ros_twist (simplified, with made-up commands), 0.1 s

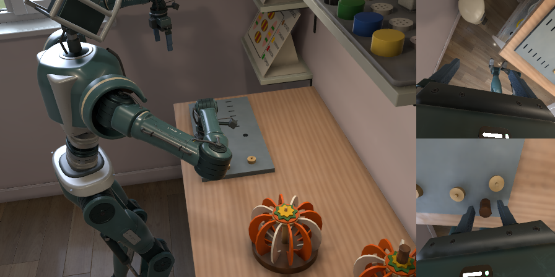R 338 -216 909, 0 0 -100, -9 -100 0, 50. L 453 344 1106, 0 0 -100, 0 -100 0, 110. Base. Camera -226 -1319 1902, 37 72 -59, 86 -50 -7

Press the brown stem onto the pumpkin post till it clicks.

right_twist: {linear: {x: 0.001, y: 0.000, z: 0.000}, angular: {x: -0.04, y: 0.06, z: 0.00}}
right_gripper: {position: 0.010}
left_twist: {linear: {x: 0.000, y: 0.000, z: 0.000}, angular: {x: 0.00, y: 0.00, z: 0.00}}
left_gripper: {position: 0.110}
cmd_vel: {linear: {x: 0.000, y: 0.000}, angular: {z: 0.00}}
